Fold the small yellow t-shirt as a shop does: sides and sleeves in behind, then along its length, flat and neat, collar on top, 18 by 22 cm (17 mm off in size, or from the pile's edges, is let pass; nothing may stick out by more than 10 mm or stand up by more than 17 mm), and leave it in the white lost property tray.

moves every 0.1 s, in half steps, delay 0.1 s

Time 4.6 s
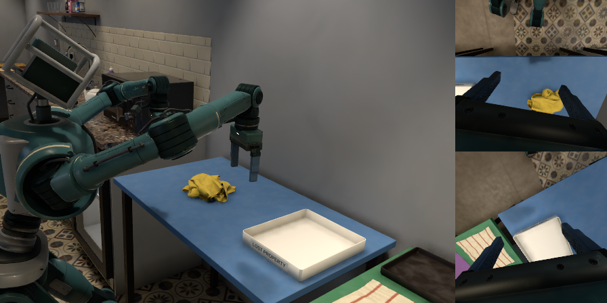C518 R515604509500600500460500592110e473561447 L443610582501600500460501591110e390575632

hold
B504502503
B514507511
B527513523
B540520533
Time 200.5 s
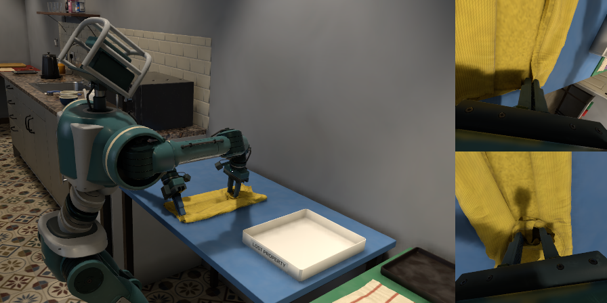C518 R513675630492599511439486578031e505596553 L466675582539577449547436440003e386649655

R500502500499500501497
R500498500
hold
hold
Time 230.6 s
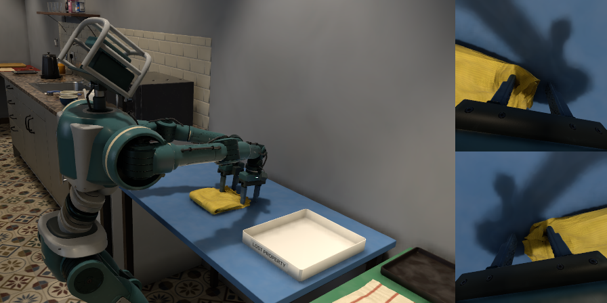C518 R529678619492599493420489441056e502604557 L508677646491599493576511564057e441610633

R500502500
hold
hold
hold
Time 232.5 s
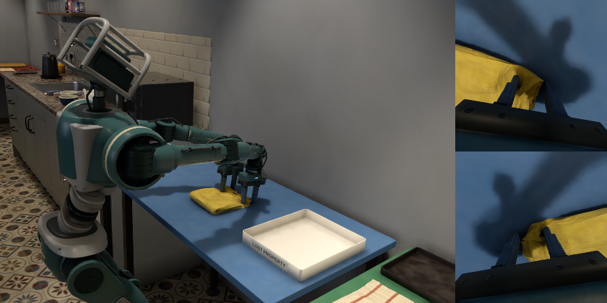C518 R528679618491599493420488441040e502604557 L507677645491599493576512564041e440610634

R492506494497500503500 L494506494499502504500
R494506494497500503492 L494506494497500503490
R492506494496500504500 L493504493496500504500
R493506496497500503490 L492506494497500503490
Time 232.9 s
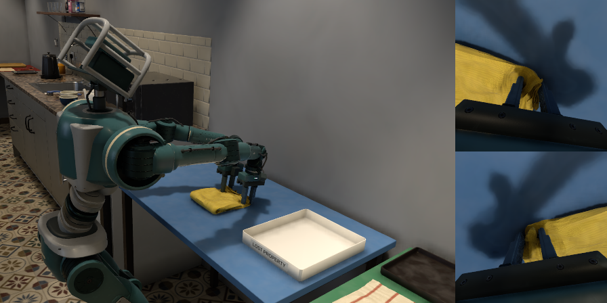C518 R527678617488599491420485442025e502604557 L506677644488599491576515563025e440610634

R492504494 L493506493
R493504493500500500492 L493504496500500500493
R494504494 L493504496
R494504494500500500495 L492506494499500501495
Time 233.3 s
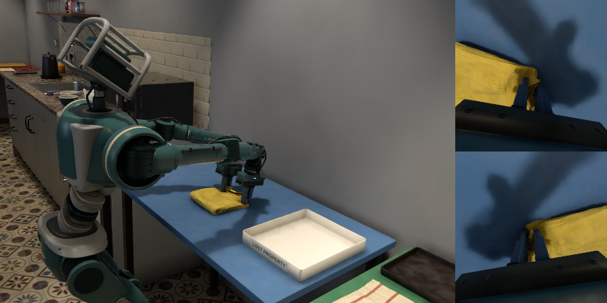C518 R525678616486599490420483443009e504604556 L505677642487599490576516563010e439609637

R493504496500500500495 L493506496499500501495
R494504497 L494506497
R497504497
R499506499
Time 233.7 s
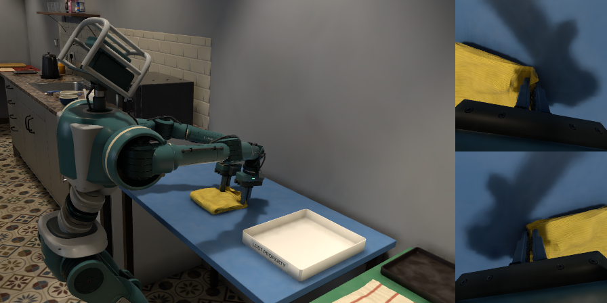C518 R524678615487599490420483443007e505603554 L504676642487599490576517563006e437609639

L499506499
hold
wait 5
R499502499 L499502499
R499496499 L499496499
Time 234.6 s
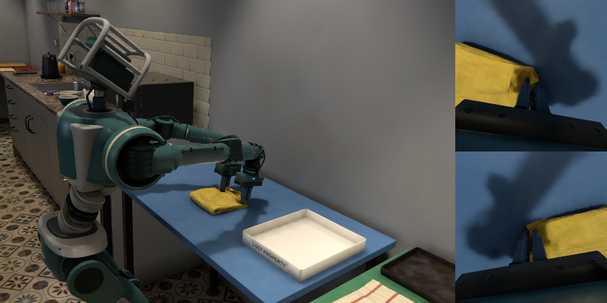C518 R524678615486599490420483443007e505603554 L503676642487599490576517563006e437609639

R499488499 L499488499
R497480500 L499482499
R497474500 L499476499501500499500
R499472499503498497500 L497472497503500497500
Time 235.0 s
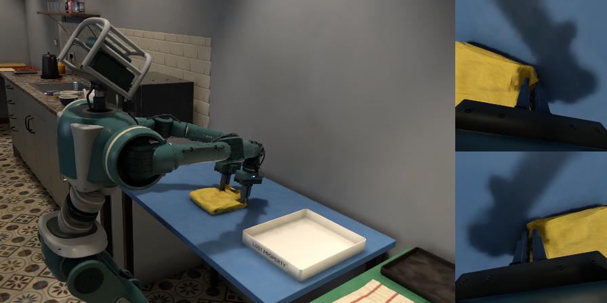C518 R523675615486599490420483443006e506601553 L503673641487599490576517563006e436608641

R497472497503498494500 L496472499504500496500
R496472496504500493500 L494474497503500494500
R496476496504500493500 L494474497503498494500
R496478496504500496500 L496478496504498496500
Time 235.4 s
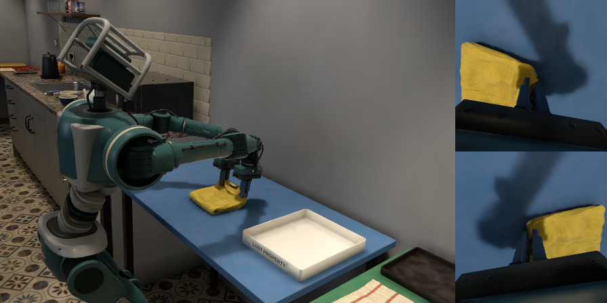C518 R523669614490599492420488442006e508596549 L502668641490599492576513563006e433604646

R494484497503500497500 L496482496504500496500
R497488497503500497500 L496490499
hold
hold
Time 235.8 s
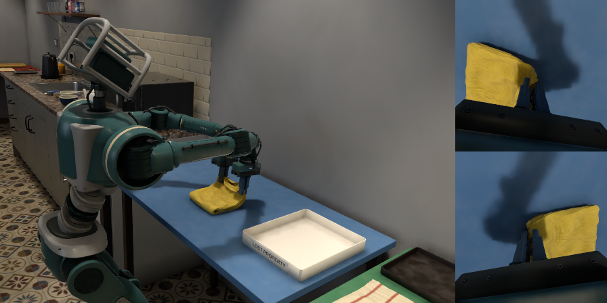C518 R522666614493600494419491441006e510593546 L501665640492600495576509564006e431601649

hold
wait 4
R499496499 L499496499501500499500
R496492499 L497492497
R496486499501500499500 L497488497501500499500
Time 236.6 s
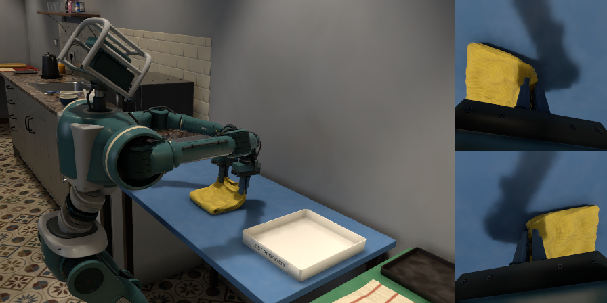C518 R522666614493600494420491441006e510593545 L501664640493600495576509564006e431601649

R496484496501500496500e503480492 L496484496501500499500
R494478494501500496500e503474486 L494478494501500496500
R493472493503500497500e504472485 L492472494501500496500
R490466493503500497500e504472482 L492470494503500497500
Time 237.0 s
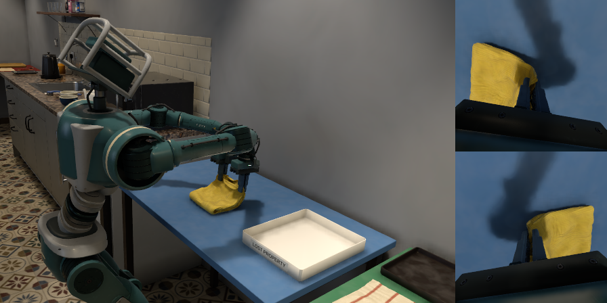C518 R521663613495600495419493441006e511589544 L500661639494600496577507564006e429599651

R490464493503500497500 L490466493503500497500
R489462491504500496500 L489464491504500496500
R489456491504500496500 L489458491503500494500
R486452489503498494500 L487454487503500494500
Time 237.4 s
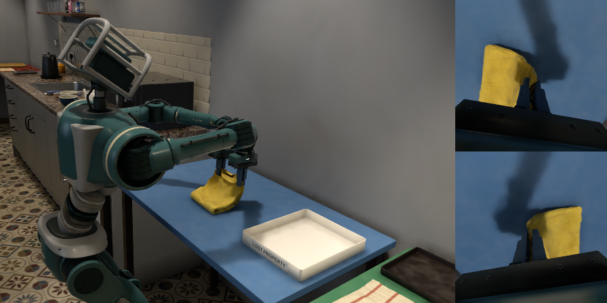C518 R519655611497600498419496441006e512583540 L498654638497600498577503564006e426595654

R485450487503500494500 L486448489503500494500
R483448488503500494500 L485448487504500496500
R486448489504500496500 L486450489504500496500
R487450490504500496500e497468480 L487452490503500497500
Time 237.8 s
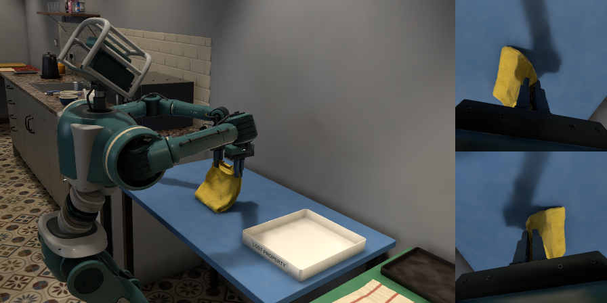C518 R516645609501600500419501441006e513577535 L495644635501600501577498564006e423589657

R492452491504500496500e495466483 L490450493503500497500
R492448494503500494500 L492446494503500494500
R493446496504500493500 L494446494504500493500
R494448497506500494500 L496446496506500494500
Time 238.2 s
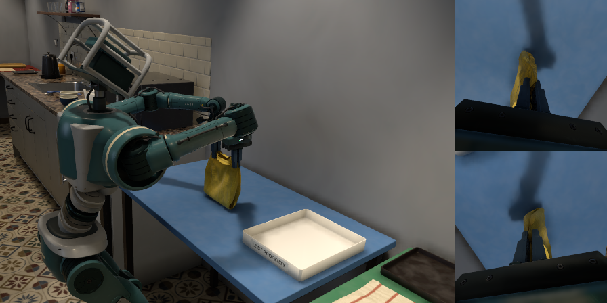C518 R514634607505600503419506441006e512570531 L493633633504600504577494564006e420583658

R497452497504500496500 L497450497506500494500
R499456499503500494500 L500456500503500494500
R500460500503500494500 L501460501503500494500
R503464503503500494500e492478494 L504464504504500496500
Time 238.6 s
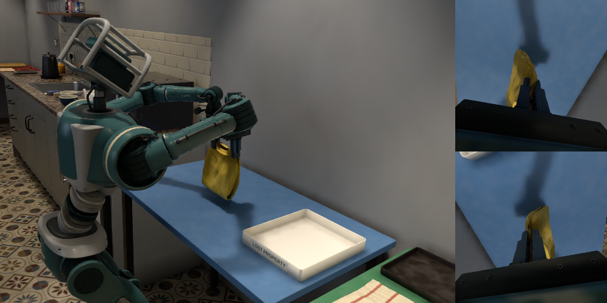C518 R513624607509599506420511442006e511566528 L492623633509599507576489564006e418578658

R507468504504500496500 L507468504504500496500
R507472507504498496500 L508474506504500496500
R507480507503500497500 L508480506
R506486506503500497500 L507484504503500497500
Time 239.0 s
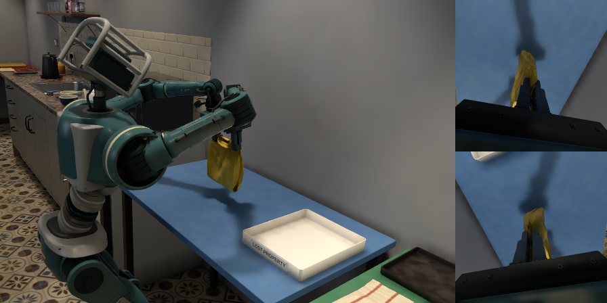C518 R514617607512599509420515442006e509562527 L493616634512599510576485563006e418574657

R504490504 L503488503
L501494501
R500498500
hold
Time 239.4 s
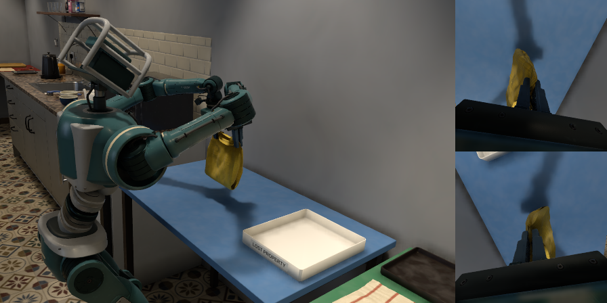C518 R515615608513599510420517442006e509562527 L494614634513599511576483563006e418573656

hold
hold
hold
hold
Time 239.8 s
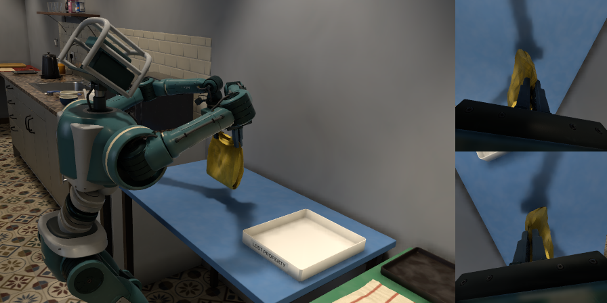C518 R515615608513599510420517442006e509562527 L494614634513599511576483563006e418573656

hold
hold
hold
hold
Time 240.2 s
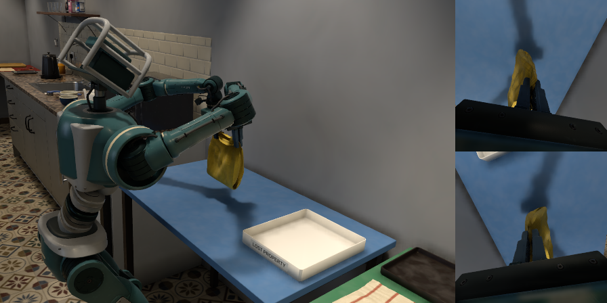C518 R515615608513599510420517442006e509562527 L494614634513599511576483563006e418573656

hold
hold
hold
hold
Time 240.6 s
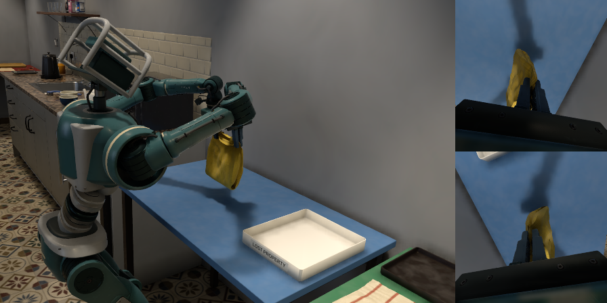C518 R515615608513599510420517442006e509562527 L494614634513599511576483563006e418573656

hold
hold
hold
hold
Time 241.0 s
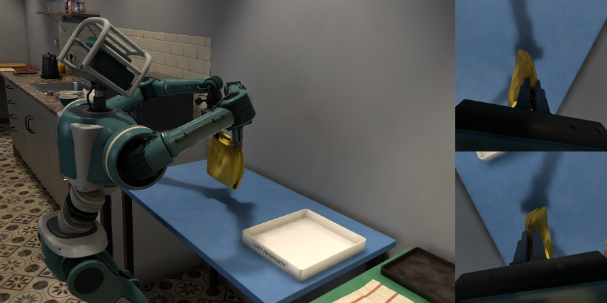C518 R515615608513599510420517442006e509562527 L494614634513599511576483563006e418573656

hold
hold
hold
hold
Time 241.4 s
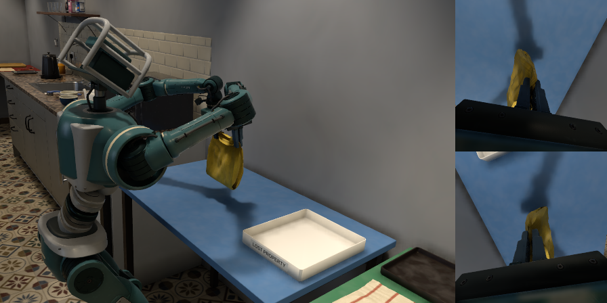C518 R515615608513599510420517442006e509562527 L494614634513599511576483563006e418573656

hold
B499499500
B499497500
B500494500
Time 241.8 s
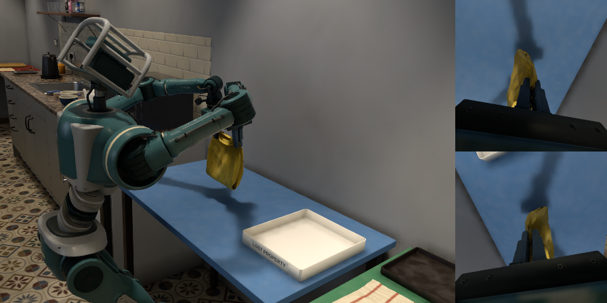C518 R515615608513599510420517442006e509562527 L494614634513599511576483563006e418573656

B500490500
B499486500
B499483499
B499480499
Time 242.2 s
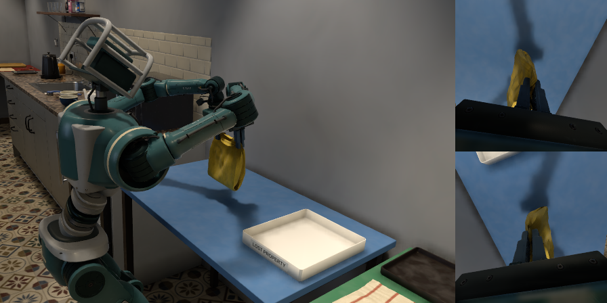C518 R517615605513599510420516442006e511562524 L496614631513599511576483563006e420573653

B499477499
B499475500
B499472500
B498470500
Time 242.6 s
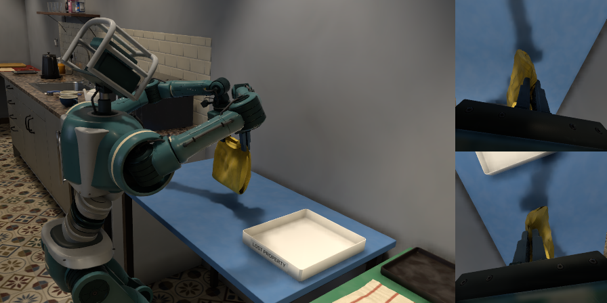C518 R522615597513599510420517442006e516562516 L502614623513599511576483563006e426573645

B498467499
B498465499
B498463499
B498462499
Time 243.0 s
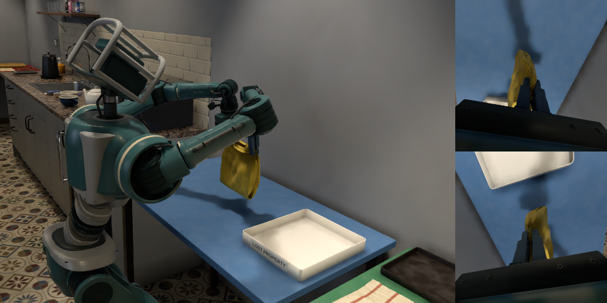C518 R530615586513599510420517442006e524562505 L510614612513599511576483563006e434573634

R500498500 B498461499
B498460500
B498460500
B498459499
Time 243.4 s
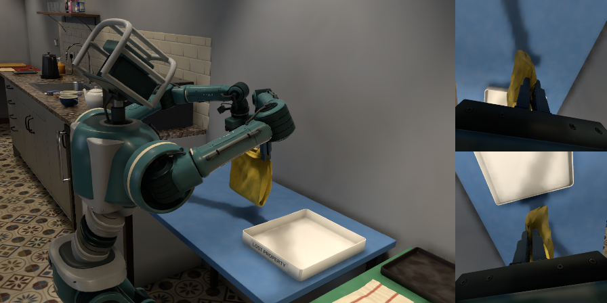C518 R539615572513599510420517442006e533562491 L519614598513599511576483563006e443573621

B498459499
B498459499
B498460499
B498460499
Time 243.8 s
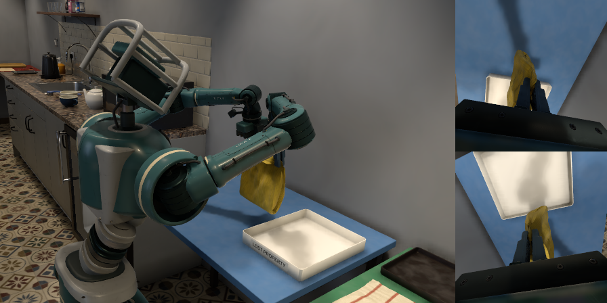C518 R549615558513599510420517442006e543562477 L529614584513599511576483562006e453573607

B498462499
B498463500
B499466500
B499467500
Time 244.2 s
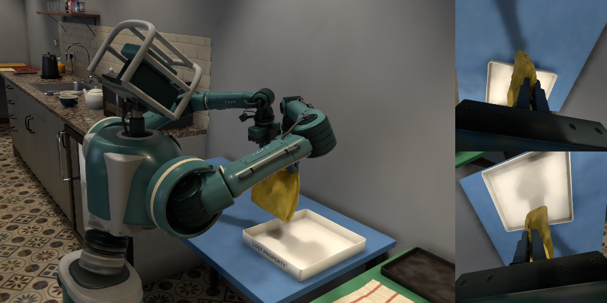C518 R559615544513599510420517443006e552562464 L538614571513599511576483562006e463573593

B499469499
B498471499
B498474499
B499477500
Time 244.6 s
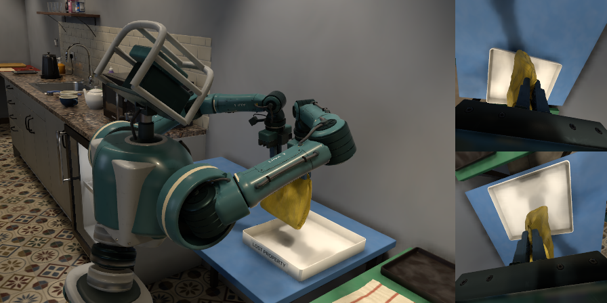C518 R566615533513599510420517443006e559562453 L546614560513599511576483562006e470573583

B499480500
B499484500
B499487499
B500490500
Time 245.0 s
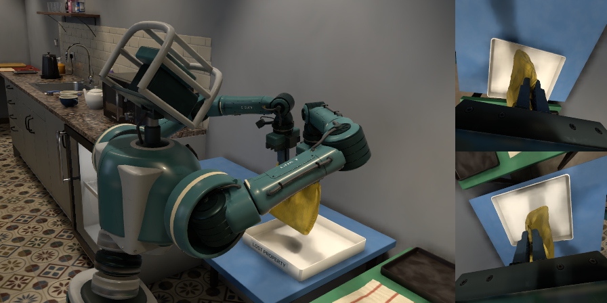C518 R571615526513599510420517443006e564562445 L551614553513599511577483562006e475573576

B500493500
hold
hold
hold
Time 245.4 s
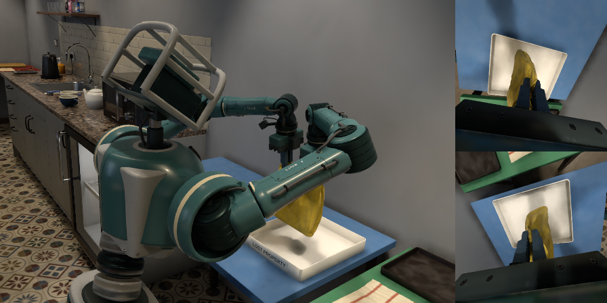C518 R573615524513599510420517443006e566562443 L553614550513599511577483562006e477573573

hold
hold
R503500503 L504500501
R507500504501500499500 L507500504501500499500
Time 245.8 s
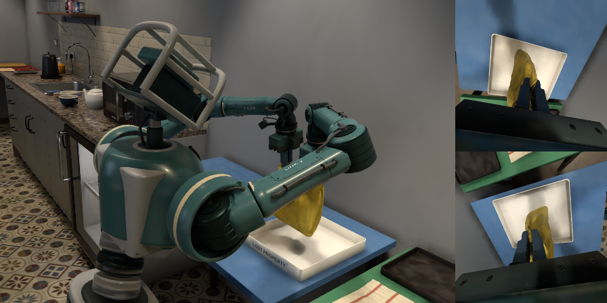C518 R573615524513599510420517443006e566562443 L553614550513599511577483562006e477573573

R514502509504500496500 L514502509503500497500
R521502513506500494500 L520502514504500493500
R529504519504500493500 L527504519506500492500
R535506522506500492500 L534506523507500490500
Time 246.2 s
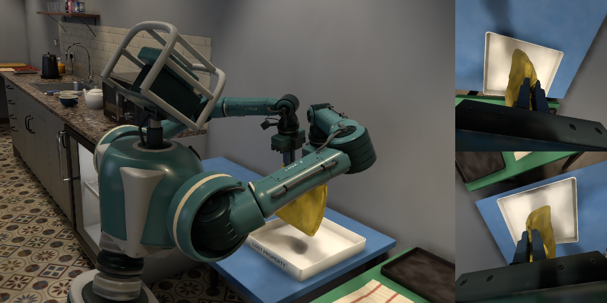C518 R576615526516598513420520443006e566562443 L556614552516598513576479562006e478573573

R539508526509500489500 L539506523507500490500
R542508526509500489500 L541508525507500490500
R543510527509500489500e498506516 L543510527507500490500
R545512529507500490500 L543514530507500490500
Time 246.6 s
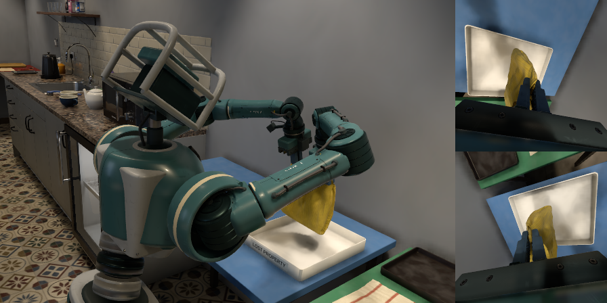C518 R584617531523596517422529445006e566565446 L564616557522596518574472561006e480575571

R546516530507500490500 L546516530509500489500
R548520532507500490500 L549520530509500489500
R546524530510500490500 L546522527507500490500
R541524527509500492500 L539526526507500490500
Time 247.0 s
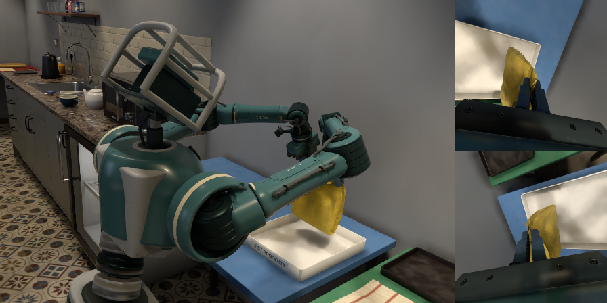C518 R594621538529593522424537446006e566568451 L574619564529593523572463559006e484577568

R534526523507500490500 L535526525507500490500
R528526523506500492500 L529528522506502492500
R525530517504500493500e500514514 L524530519506500494500
R521532516504500496500e498512513 L520532514506500494500
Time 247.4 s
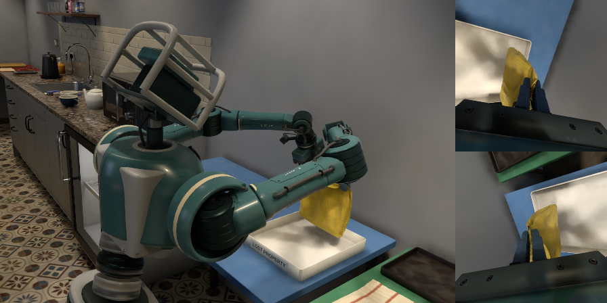C518 R601626543534590527426543448006e567572454 L581625569534590526570457557006e487581566

R515530513504500496500e500514508 L514530511
R511524509504500496500 L510524510501500496500
R507516504 L508516506
R504512501 L504512501501500499500
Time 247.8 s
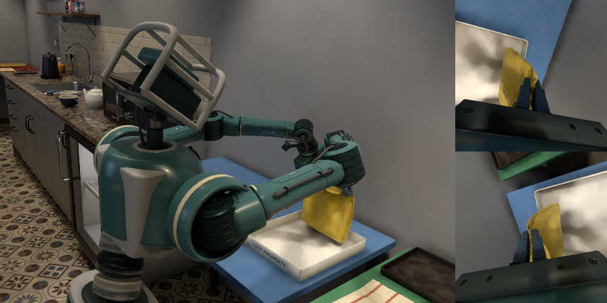C518 R604632545537588529428547449006e567575456 L584631571537589528569454556006e489585565

R501506501 L500508500501500499500
R499504499 L499504499
R493506496 L494506497
R490512493 L490512493
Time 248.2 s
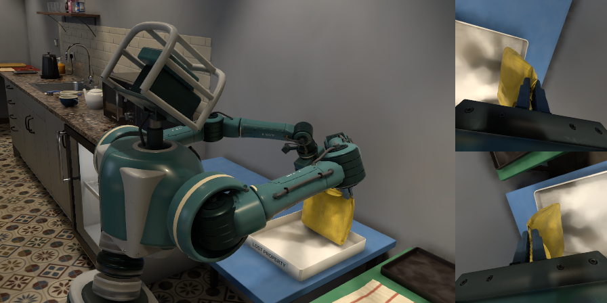C518 R604634545537588529428547449006e567576456 L584632571537588529568453556006e489586565

R489516491 L486516491
R485516490 L486516489
R483516486 L485516487
R480516483 L479516484
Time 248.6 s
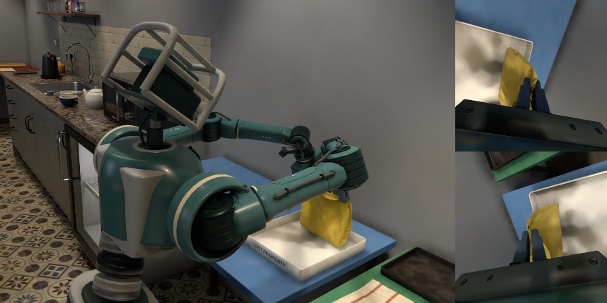C518 R601637543537588529428547449006e568576454 L581636569537588529568453556006e487587568

R475516480 L475516480
R469514477 L469514477
R468512476 L468512476
R466514474e503486480 L466512474
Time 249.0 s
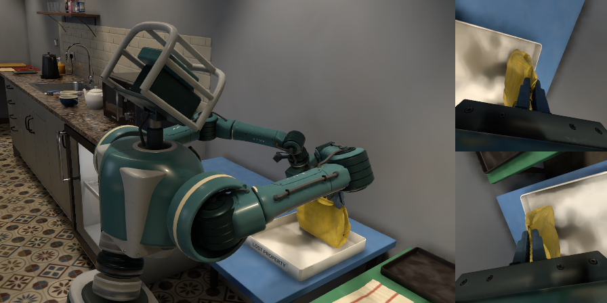C518 R596640539537588529428547449006e569576450 L576639565537588529568453556006e484587571

R466516474 L466516474
R466518474 L466518474
R465524473 L465522473
R465526473 L465526473
